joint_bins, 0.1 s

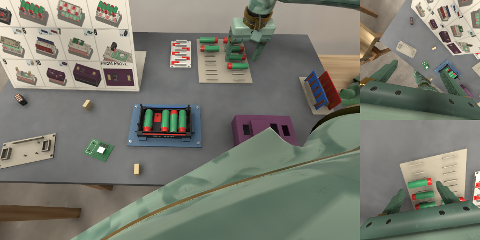R joints 94 76 -100 104 -122 94 -151, 421 -430 55, -1 0 -100, 48 88 0, 80. L joints 125 33 -97 86 157 -124 98, 492 174 319, 0 0 -100, 0 -100 0, 110. Torso joints 354. Base. Head -29 62. Camera 117 -31 471, 41 -23 -88, -48 -88 0

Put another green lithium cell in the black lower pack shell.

125 127 128 127 128 125 130 186 128 128 128 128 128 128 128 255 128 128 128 128 128 128
